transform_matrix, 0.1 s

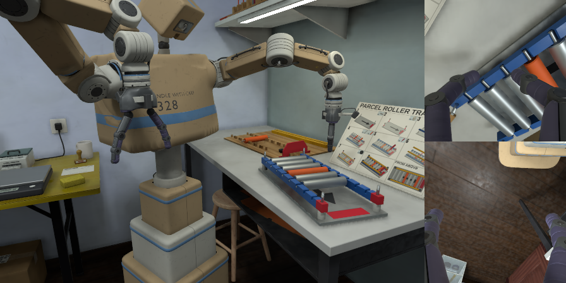R 270 -278 245, 0 0 -100, 0 100 0, 126, tips 0 -74 146, 0 74 147. L 452 422 132, 0 1 -100, 31 -95 0, 40, tips 0 28 146, 0 -28 147. Base. Camera 851 -650 428, -67 70 -24, 73 68 -3
right matrix: -1.000 0.001 -0.002 0.270 0.001 1.000 0.004 -0.278 0.002 0.004 -1.000 0.245; gripper: 0.126; thumb: 0.000 -0.074 0.146; index: 0.000 0.074 0.147
left matrix: 0.949 0.314 0.002 0.452 0.314 -0.949 0.005 0.422 0.003 -0.004 -1.000 0.132; gripper: 0.040; thumb: 0.000 0.028 0.146; index: 0.000 -0.028 0.147
base: 0.000 0.000 0.000

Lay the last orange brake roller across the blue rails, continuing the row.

right matrix: -1.000 0.001 -0.001 0.270 0.001 1.000 0.003 -0.278 0.001 0.003 -1.000 0.245
left matrix: 0.949 0.314 0.002 0.452 0.314 -0.949 0.004 0.422 0.003 -0.003 -1.000 0.132; gripper: 0.039
base: 0.000 0.012 0.107
